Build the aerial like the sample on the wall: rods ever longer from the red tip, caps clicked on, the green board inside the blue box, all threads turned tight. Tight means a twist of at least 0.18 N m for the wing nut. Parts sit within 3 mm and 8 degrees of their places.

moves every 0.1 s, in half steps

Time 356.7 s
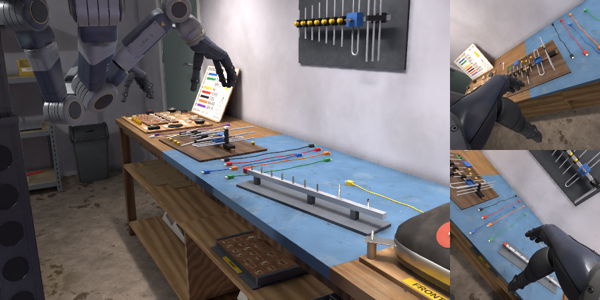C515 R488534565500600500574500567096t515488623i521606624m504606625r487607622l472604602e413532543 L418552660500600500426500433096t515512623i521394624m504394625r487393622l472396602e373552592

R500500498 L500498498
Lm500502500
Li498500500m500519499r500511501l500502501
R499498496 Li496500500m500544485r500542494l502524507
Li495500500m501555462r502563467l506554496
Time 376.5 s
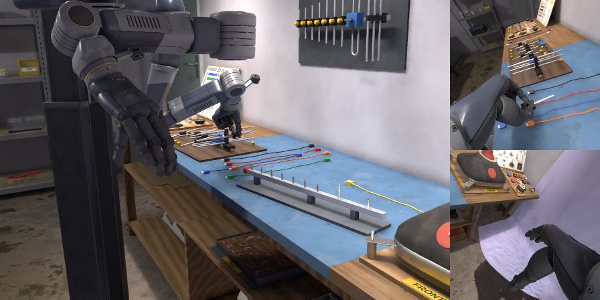C515 R464548423500600500582500442096t515488623i521606624m504606625r487607622l472604602e502501476 L506581625529592525556504417005t516468624i516440625m507455563r490457556l478458551e438571591

L513502466t501495499i500504499m500500501r500500501l501501501e516498459
L515502457500498500500m500500502e515494455
L519500444m500501503r500501502l501501502e517492445
L524498435e518488438
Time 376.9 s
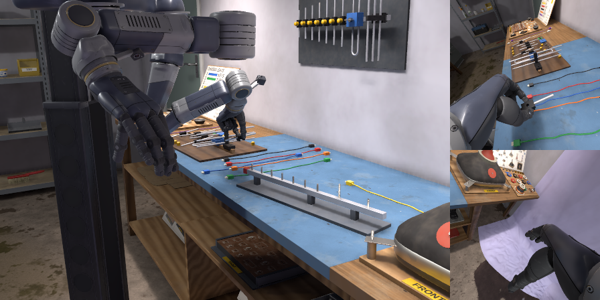C515 R464548423500600500582500442096t515488623i521606624m504606625r487607622l472604602e502501476 L510581616528593525557505418005t516468625i515439625m507456565r490458557l479459552e441570580

L527500427500500498500t500493498i501507498e516480424
L531500414t500492498i501508498m500499500e514462397
L535500401500498498500t500491497i501509497m500499499r500499499l500499499e513442378
L538498395t501490497i502510497m500499498r500499498e515424380
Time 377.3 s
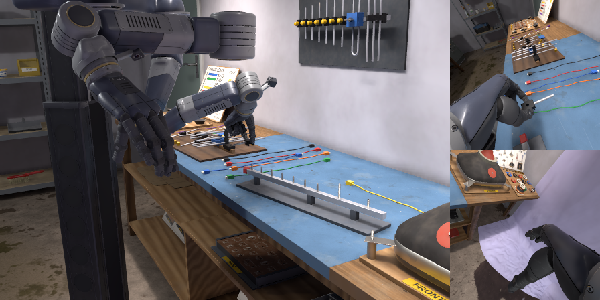C515 R464548423500600500582500442096t515488623i521606624m504606625r487607622l472604602e502501476 L517581597528593526558505419005t516468624i515439625m507456565r490458558l479459553e445562559

L538498395500498498500t501491497i501509497l500499498e515416392
L538500397t501492498i501507498m500500498e521420414
L537504401500498498500t501494498i501506498e527442443
L533514405t500495499i500504499m500500501l500501501e533462464
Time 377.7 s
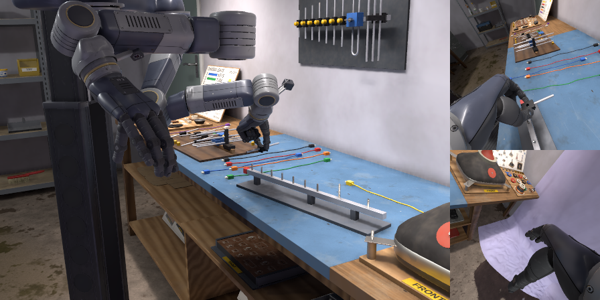C515 R464548422500600500582500442096t515488623i521606624m504606625r487607622l472604602e502501476 L526581574528592526560505420005t516468624i515439625m507455563r490457557l478458551e450545540

L528526423500500498500i501506499r500500501e529460467
L513542455t500493498i501507498e514466475
L501546484t501492498i501509498e503468479
L496526499t501490497i501509497m500500499r500500499l501499499e500478486
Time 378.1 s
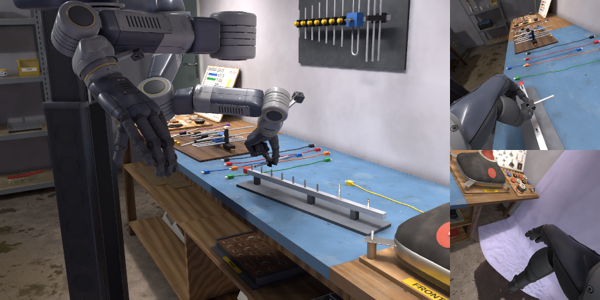C515 R464548423500600500582500442096t515488623i521606624m504606625r487607622l472604602e502501476 L530589562529592527560505420005t516468624i515439625m507455564r490458557l478459552e454538534

L496506501t501489497i502510497
L498500502500500498500t501490497i501509497
Lt501494498i501505498
Lt501495499i501504499m500500501r500500501l500501501
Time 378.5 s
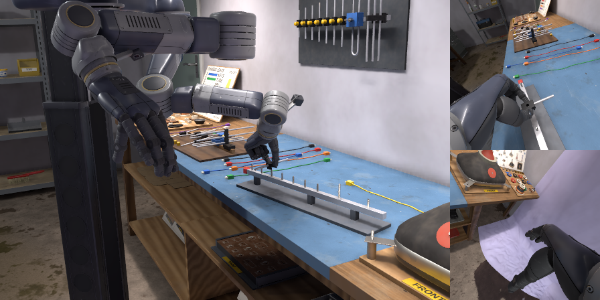C515 R464548423500600500582500442096t515488623i521606624m504606625r487607622l472604602e502501476 L530590562530592527560504420005t516468624i515439625m507455563r490458557l479458551e454537534

Lm500500502
Lr500500502l500501502
Lm500501502
hold
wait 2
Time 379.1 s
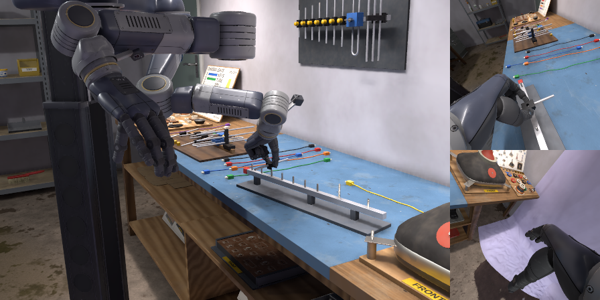C515 R464548423500600500582500442096t515488623i521606624m504606625r487607622l472604602e502501476 L530590562530592527560504420005t516468624i516438626m507456566r490458559l478459553e454537534

hold
Le503508504
L499500504
hold
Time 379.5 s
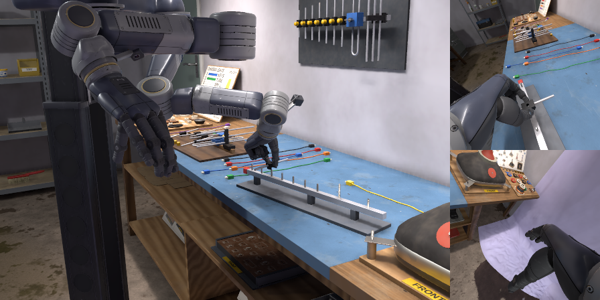C515 R464548423500600501582500442096t515488623i521606624m504606625r487607622l472604602e502501476 L530590562530592527560504420005t516468624i516438626m507456566r490458559l478459553e454538534

hold
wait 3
L496504501498500502500e503510508
L494510501e502518512
L494510503
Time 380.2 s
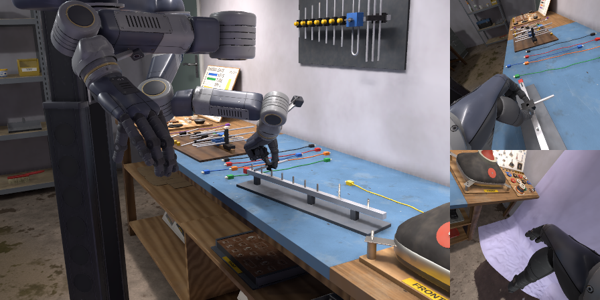C515 R464548423500600500582500442096t515488623i521606624m504606625r487607622l472604602e502501476 L529591562529592526560504420005t516468624i516438626m507456566r490458559l478459553e454540536

L496510501
L498508502e503488493
L499508504e504478487
Le504484489
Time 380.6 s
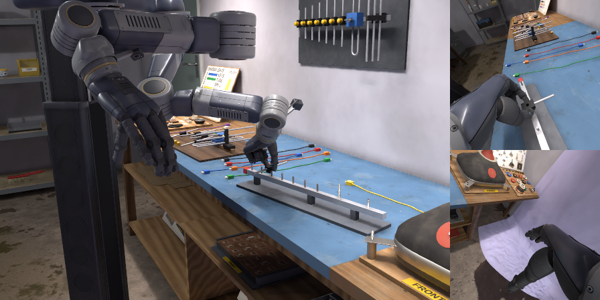C515 R464548423500600500582500442096t515488623i521606624m504606625r487607622l472604602e502501476 L529593562529592526560504420005t516468624i516438626m507456566r490458559l478459553e454538535

L498504502i500506498r500501501
Lt500496499
hold
Li501505499
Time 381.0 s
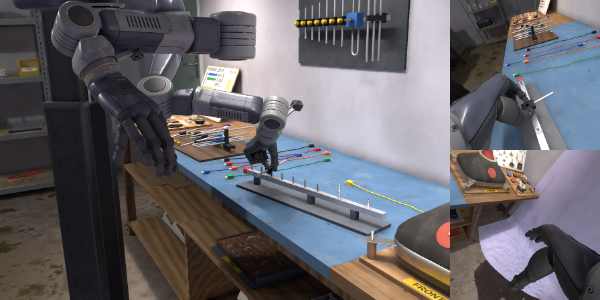C515 R464548423500600500582500442096t515488623i521606624m504606625r487607622l472604602e502501476 L529593562529592526560504420005t516468625i515439625m507456566r490459559l478459553e454538534

hold
L498498502
L498496502
L498492502
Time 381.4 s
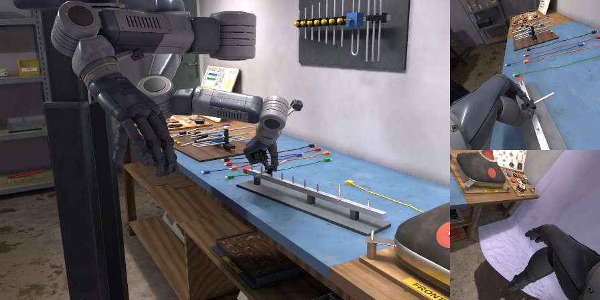C515 R464548423500600500582500442096t515488623i521606624m504606625r487607622l472604602e502501476 L529593562529592526560504420005t516468625i516439625m507456566r490459560l478459553e454538534

L498492502500500502500
hold
hold
L498500500
L498498500
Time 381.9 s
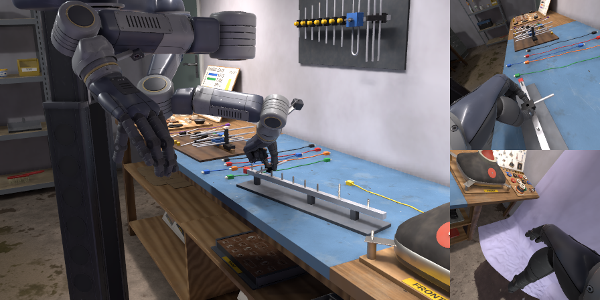C515 R464548423500600500582500442096t515488623i521606624m504606625r487607622l472604602e502501476 L529592562528592526560505420005t516468625i516439625m507456566r490459560l478459553e454537534

L498484502
L498474502
L498480502
hold
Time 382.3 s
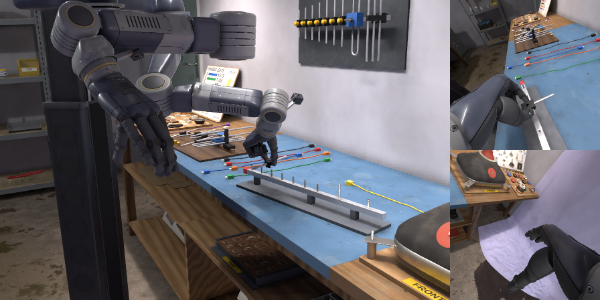C515 R464548423500600500582500442096t515488623i521606624m504606625r487607622l472604602e502501476 L529589562528592526560505420005t516468625i516439625m507456566r490459560l478459553e454536533

hold
hold
B500499501
L498500502500502500500 B501498503
B502496507
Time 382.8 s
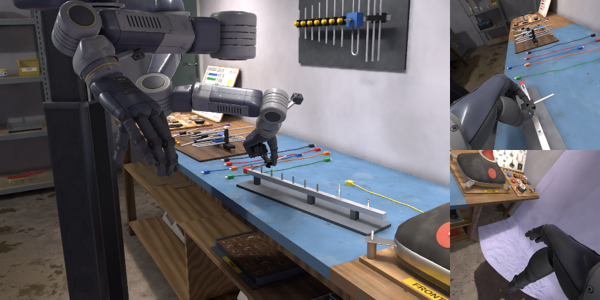C515 R465548422500600500582500443096t515488623i521606624m504606625r487607622l472604602e502501476 L528589562528592526560505420005t516468625i516439625m507456566r490459560l478459553e453536533

L498498500498504500500 B503493511
L498500500498506500500 B504490514
L498500500500508498500 B505489516
L496498501500508498500 B506488519
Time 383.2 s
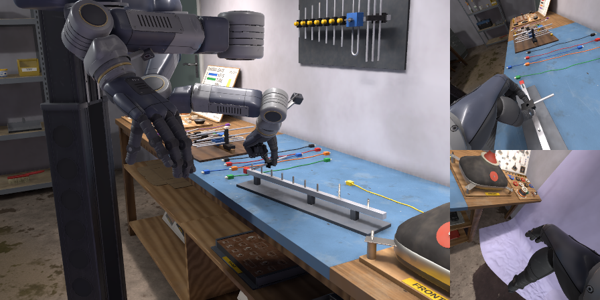C515 R472548419500600501585500447096t515488623i521606624m504606625r487607622l472604602e506501475 L529589562528592526559504420005t516468625i516439625m507456566r490459560l478459553e453537531

L496498503500508500500 B506487521
L498500502500508500500 B506486521
L498500502500508500500 B506486521
L496498501500508500500 B506487520
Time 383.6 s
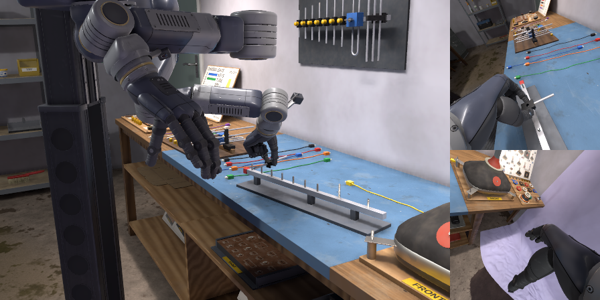C515 R481548416500600500588501452096t515488623i521606624m504606625r487607622l472604602e512501474 L529589562528592526560504420005t516468625i516439625m507456566r490459560l478459553e453538526

L496498501500508500500 B505488519
L496500503500506500500 B505489517
L497500505500506500500 B504490515
B504492512
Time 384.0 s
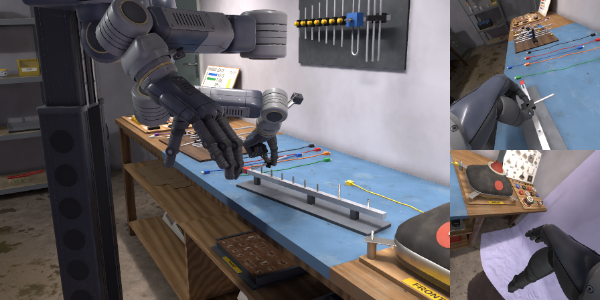C515 R489548414500600500590501457096t515488623i521606624m504606625r487607622l472604602e517501473 L529589562528592526560505420005t516468625i516439625m507456566r490459560l478459553e453539523

L498498500500502500500 B503495509
L498500500500502500500 B501497505
L498500502
hold
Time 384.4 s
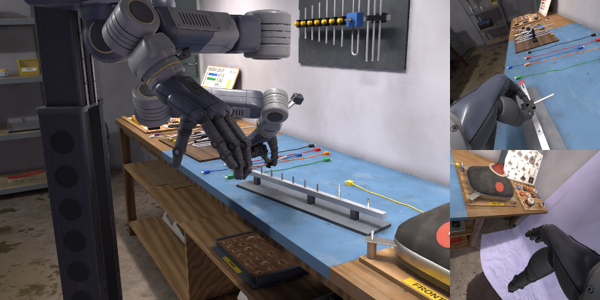C515 R491548414500600500591501458096t515488623i521606624m504606625r487607622l472604602e518501473 L529589562528592526560505420005t516468625i516439625m507456566r490459560l478459553e453539522

hold
hold
hold
L502504502497500505500
